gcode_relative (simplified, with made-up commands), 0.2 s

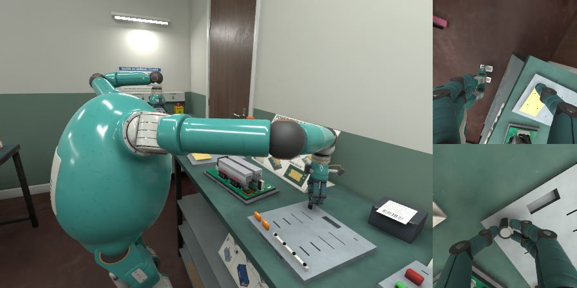R 542 -424 55, 1 0 -100, -63 -78 -1, 18, tips 0 -19 146, 12 16 147, -12 16 147. L 267 403 220, -1 0 -100, 99 15 -1, 105, tips 0 62 145, 12 -61 147, -12 -61 147. Base. Camera -145 -787 482, 54 78 -31, 83 -56 2

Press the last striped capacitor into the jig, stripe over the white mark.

T1 G91 G1 X0.0 Y0.0 Z0.0 A0.0 B0.0 C0.0 S1.1
T1 M100 (thumb) 0.0 12.0 -6.5
T1 M100 (index) 0.0 -9.0 -4.6
T1 M100 (middle) 0.0 -9.7 -4.1
T2 G91 G1 X0.0 Y0.0 Z0.0 A0.0 B0.0 C0.0 S105.8
